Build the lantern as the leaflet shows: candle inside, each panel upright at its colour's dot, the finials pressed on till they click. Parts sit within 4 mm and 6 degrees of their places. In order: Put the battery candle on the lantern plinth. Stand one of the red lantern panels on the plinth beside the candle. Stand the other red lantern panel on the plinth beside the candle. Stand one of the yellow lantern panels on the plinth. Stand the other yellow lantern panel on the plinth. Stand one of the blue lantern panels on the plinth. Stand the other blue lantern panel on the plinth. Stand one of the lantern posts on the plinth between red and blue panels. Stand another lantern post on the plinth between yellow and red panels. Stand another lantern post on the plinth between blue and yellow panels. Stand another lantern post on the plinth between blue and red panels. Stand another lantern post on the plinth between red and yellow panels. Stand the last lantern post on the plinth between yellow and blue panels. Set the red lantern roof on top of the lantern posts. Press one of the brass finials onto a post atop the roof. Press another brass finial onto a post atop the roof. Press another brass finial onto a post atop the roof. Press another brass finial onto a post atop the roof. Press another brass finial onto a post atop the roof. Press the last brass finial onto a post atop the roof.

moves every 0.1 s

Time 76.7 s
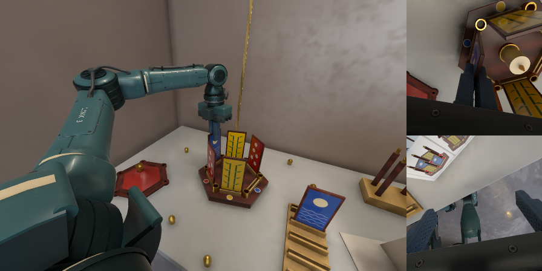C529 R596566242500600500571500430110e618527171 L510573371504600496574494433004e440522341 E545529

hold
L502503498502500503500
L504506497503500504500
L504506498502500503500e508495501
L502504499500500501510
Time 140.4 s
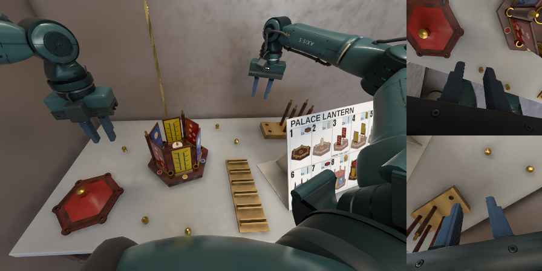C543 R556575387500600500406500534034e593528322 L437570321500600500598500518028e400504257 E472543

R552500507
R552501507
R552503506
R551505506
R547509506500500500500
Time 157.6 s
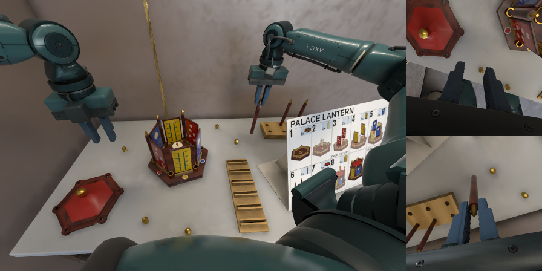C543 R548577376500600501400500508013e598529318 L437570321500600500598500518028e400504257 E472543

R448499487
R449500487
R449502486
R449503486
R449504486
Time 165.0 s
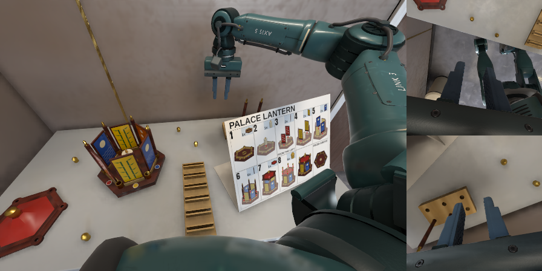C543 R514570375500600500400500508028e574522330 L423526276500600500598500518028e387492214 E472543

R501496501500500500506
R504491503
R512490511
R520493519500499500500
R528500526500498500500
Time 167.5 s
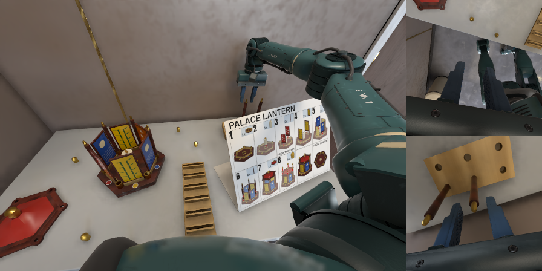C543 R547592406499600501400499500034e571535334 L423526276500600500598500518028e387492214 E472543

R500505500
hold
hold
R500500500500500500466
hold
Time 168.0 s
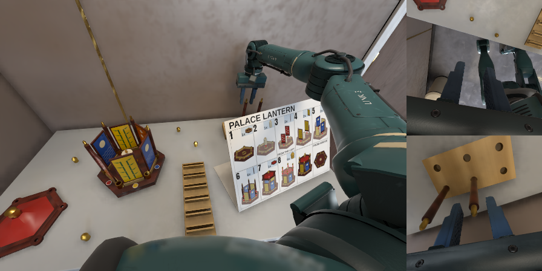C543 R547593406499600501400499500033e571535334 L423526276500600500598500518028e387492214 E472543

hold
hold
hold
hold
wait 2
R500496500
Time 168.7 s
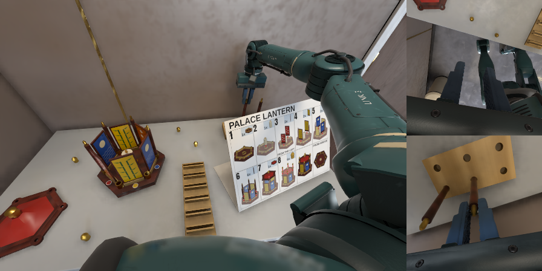C543 R547593406499600501400499500013e571535334 L423526276500600500598500518028e387492214 E472543

R500491500
R500485500
R500479499
R497473498
R493468495500499500500
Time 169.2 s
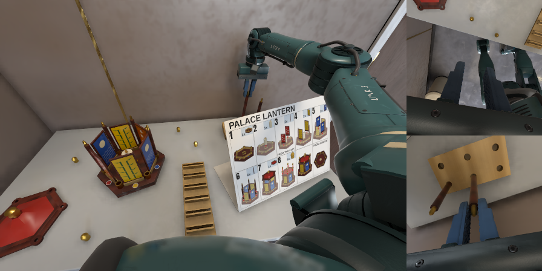C543 R547582405499600501400499500013e571532333 L423526276500600500598500518028e386492214 E472543

R483466488500494500500e503481497
R473467480500490500500
R464473474499488500500
R460481472499486500500
R458487470499485500500
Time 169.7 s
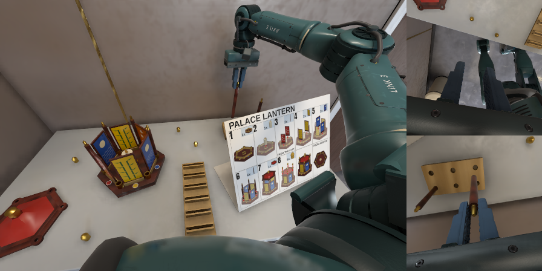C543 R532569395499600501402500482013e573524331 L423526276500600500598500518028e387492214 E472543

R458489470500485500500
R457488469500485500500
R457489469499484500500
R457489469499483501500e485490502
R457489470499482501500
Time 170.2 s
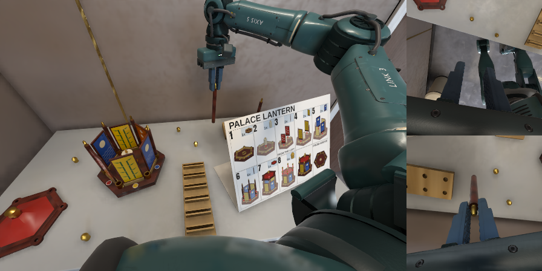C543 R507562376499600500413500451013e568520332 L423526276500600500598500518028e387492214 E472543

R457489470500482500500
R458489470500483500500
R458489470499483500500
R458489470499482500500
R457489469500482500500
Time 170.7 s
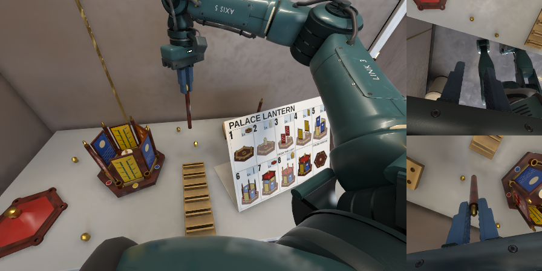C543 R484556359500600500434500425013e555515333 L423526276499600500598501518028e387492214 E472543

R457489469500482501500
R457489469500482501500
R458489470500482500500e464490494
R458489470500483500500e462489491
R457489470500484500500
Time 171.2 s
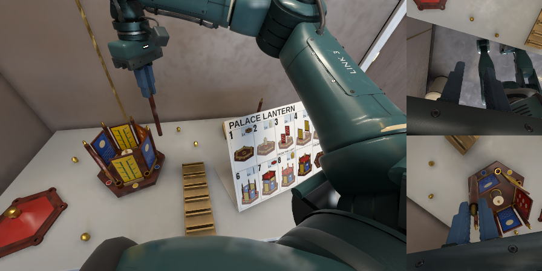C543 R461550342500600500462500407013e536510330 L423526276499600500598501518028e387492214 E472543

R457489470499484500500
R458489470500484500500
R458489469500485501500
R457491469500486501500
R458498470500487500500
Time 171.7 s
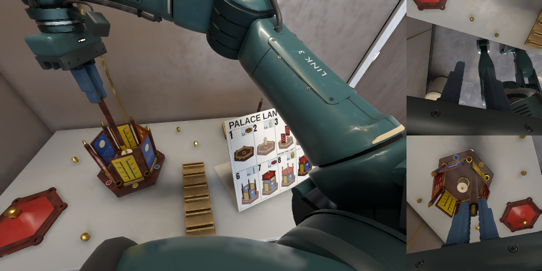C543 R438545326500600499490499401013e513508321 L423526276499600500598501518028e387492214 E472543

R461508472500488500500
R471524479500492501500
R482538487500495501500
R492547495
R497551499
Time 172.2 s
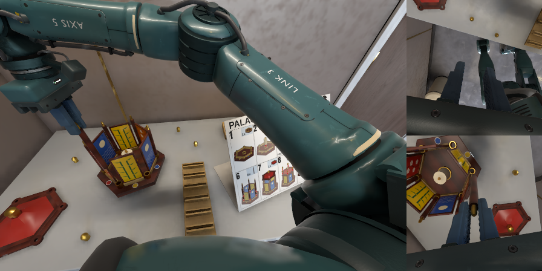C543 R427562317500600499501499400013e501515316 L423526276500600500598500518028e387492214 E472543

R500550500
R500545500
R501533500
R500521500
R500511500
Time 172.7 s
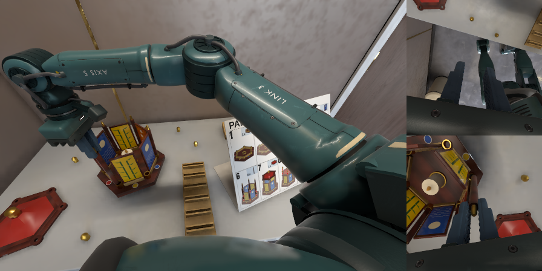C543 R427581317500600499501499400013e502525320 L423526276500600500598500518028e387492214 E472543

hold
hold
hold
R501502503501500500500
R501505505501500501500
R500506504
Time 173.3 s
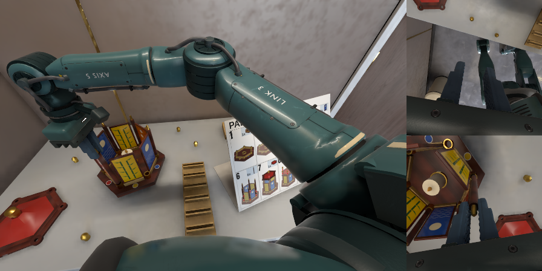C543 R427582318499600500501500400013e503526321 L423526276500600500598500518028e387492214 E472543

R500505502
R500505500
R500504500
R500502500
hold
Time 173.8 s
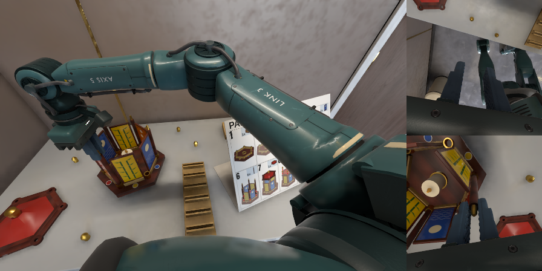C543 R427585319499600500501500400013e503527321 L423526276500600500598500518028e387492214 E472543

hold
R500505500
R500510500
R500511500
R500508500
R500505500
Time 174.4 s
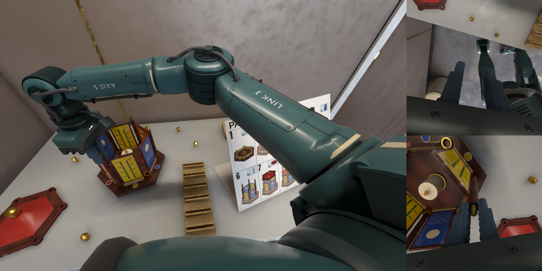C543 R427589319499600500501500400013e503529321 L423526276500600500598500518028e387492214 E472543

R500504500500500500516
hold
hold
hold
R500499500
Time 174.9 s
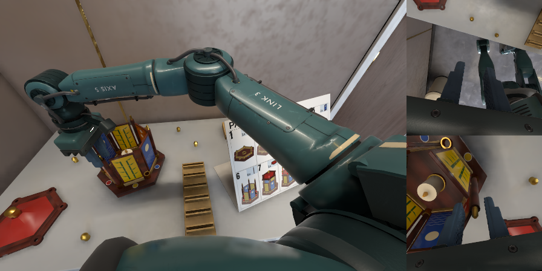C543 R427590319499600500501500400029e502530321 L423526276500600500598500518028e387492214 E472543

R500495500
R500490500
R500484500
R502479501500500500505
R511476507
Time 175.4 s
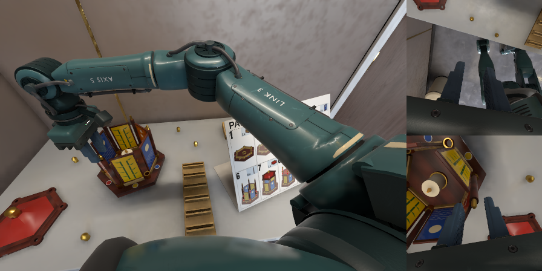C543 R427583319499600500501500400031e503527321 L423526276500600500598500518028e387492214 E472543

R522476514500499500500
R534482522500498500500
R543489527500498500500e542490520
R547495529500498499500e547494519
R547498529500498499500e545498516
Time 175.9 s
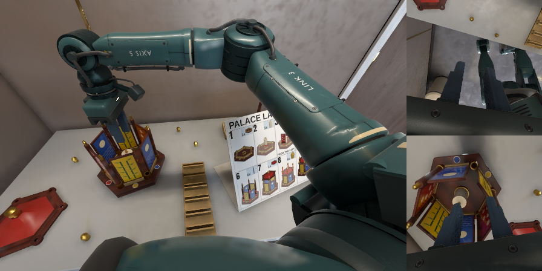C543 R445575331499600501504501400034e522521330 L423526276500600500598500518028e386492214 E472543

R547500529499498499500e545500513
R548501530499497499500
R548501530500497500500
R548501529500497500500
R547500529500497499500
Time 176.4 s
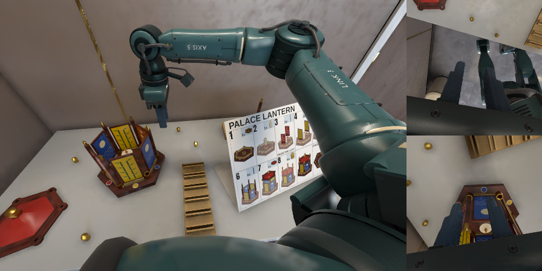C543 R471575347498600500509500400034e546523335 L423526276500600500598500518028e386492214 E472543

R547500529500497499500
R547500530500498499500
R547500530500498499500
R547501530500497500500
R547501529500497500500e530502493
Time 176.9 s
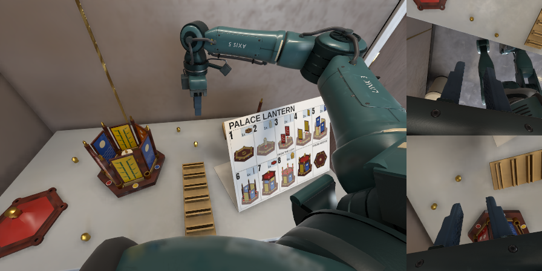C543 R497575363499600500514500401034e566526334 L423526276500600500598500518028e386492214 E472543

R547500529500497499500
R547499529500497499500
R547500530500497500500
R547500530500497500500
R547500529
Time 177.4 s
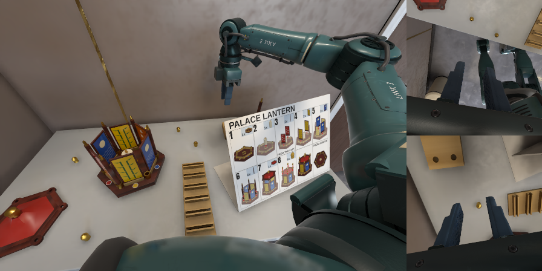C543 R522575380499600500520500402034e579528330 L423526276500600500598500518028e386492214 E472543

R547500529500498499500
R548501529500497499500
R547501530500497500500
R547502530500498500500
R546504529501498499500
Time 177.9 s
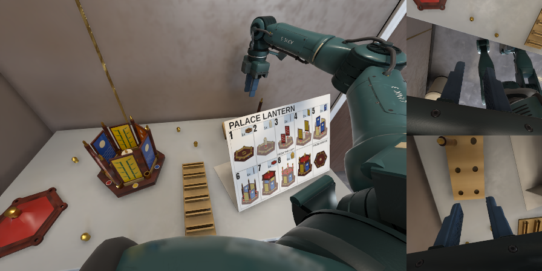C543 R545576394499600499523499403034e581530329 L423526276500600500598500518028e386492214 E472543

R542508527501498499500
R537512524500498500500
R525515516
R513515509
R504509504501500499500
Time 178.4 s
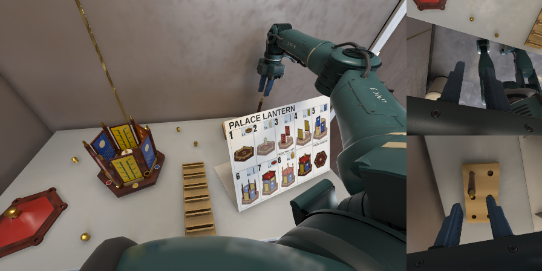C543 R564582406499600499526499403034e574533332 L423526276500600500598500518028e387492214 E472543

hold
hold
hold
hold
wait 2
R499500501
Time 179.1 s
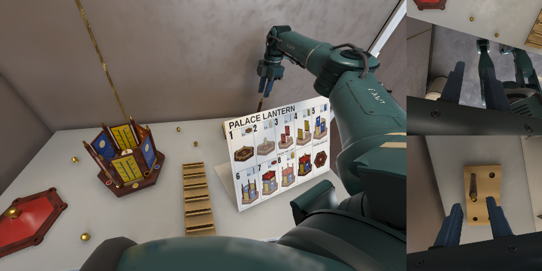C543 R565583407500600500526500403034e574533332 L423526276500600500598500518028e387492214 E472543

hold
hold
hold
R500506500501500501500
R500513500
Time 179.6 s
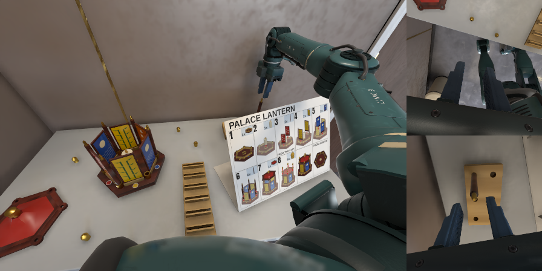C543 R564585407499600501526501403034e575533332 L423526276500600500598500518028e387492214 E472543

R501519500500500501500
R501522500
R501518500
R500512500
R500506500
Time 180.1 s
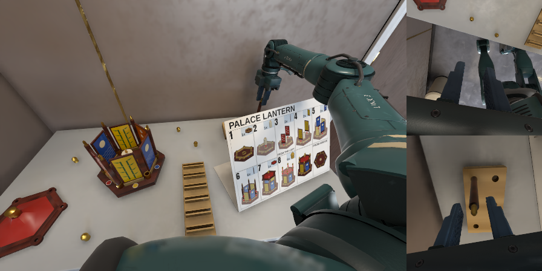C543 R564593407499600500526501403034e576537332 L423526276500600500598500518028e387492214 E472543

hold
hold
R500500500501500500466
hold
hold
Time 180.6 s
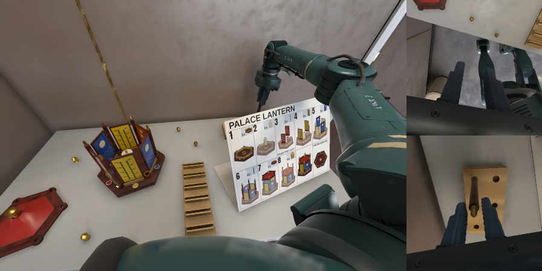C543 R564594407499600501526502403017e576538332 L423526276500600500598500518028e386492214 E472543

hold
hold
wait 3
R500496500
R500491500
R500485500
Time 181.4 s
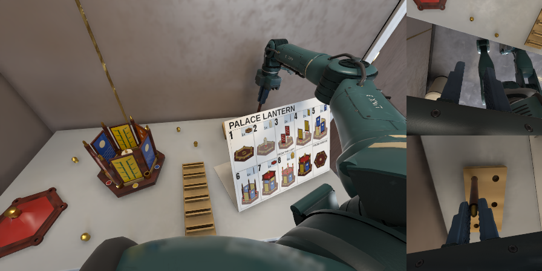C543 R565593407499600501526501403013e577537332 L423526276500600500598500518028e387492214 E472543

R499480499
R494474496499499500500e500485498
R488472492
R475474484500496500500
R465479476500494500500
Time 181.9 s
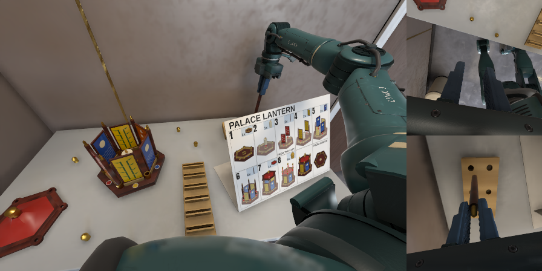C543 R559579403499600501529501404013e579530330 L423526276500600500598500518028e387492214 E472543

R459485472500493500500
R457490471500492500500
R456494470499492500500
R455496470499492501500
R455498470499491501500
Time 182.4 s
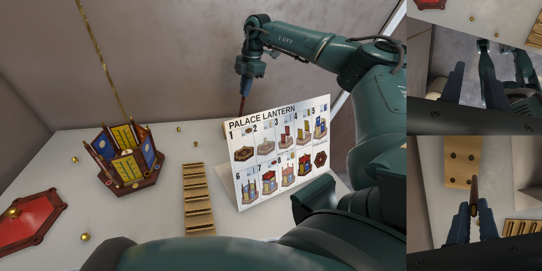C543 R536574387499600501542501409013e583528328 L423526276500600500598500518028e387492214 E472543

R455500471500490500500e492495503
R455500470500490500500
R455500470500490500500
R456501470499490500500
R456501471499490500500
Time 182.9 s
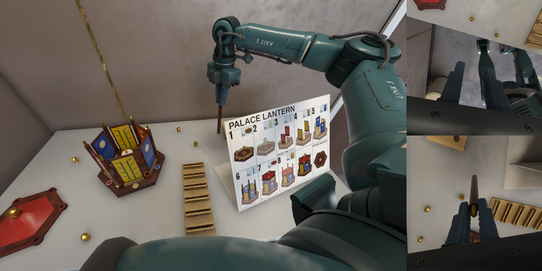C543 R512574371499600501558501419013e576527331 L423526276500600500598500518028e386492214 E472543

R456500471500490500500
R456500470500490501500e474495507
R456500470500491501500e472493506
R456500471500491500500e469493505
R456500471500490500500
